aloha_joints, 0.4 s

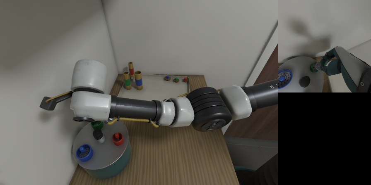R joints 73 24 46 -21 -92 53, 620 -555 952, 0 0 -100, 21 -98 0, 4, tips 15 37 124, 24 55 126, 6 57 125, -10 42 56, -22 42 51. Torso joints 240. Base. Camera 585 -165 1325, -28 -69 -67, -89 45 -9
[1.277, 0.411, 0.806, -0.375, -1.609, 0.922, 0.04, 0.015, 0.037, 0.124, 0.024, 0.055, 0.126, 0.006, 0.057, 0.125, -0.010, 0.042, 0.056, -0.022, 0.042, 0.051, 0.240, 0.000, 0.000, 0.000]

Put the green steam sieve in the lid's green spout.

[1.257, 0.405, 0.806, -0.357, -1.583, 0.924, 0.00, 0.016, 0.048, 0.120, 0.022, 0.050, 0.124, 0.006, 0.052, 0.122, -0.010, 0.042, 0.057, -0.021, 0.041, 0.052, 0.240, 0.000, 0.000, 0.000]
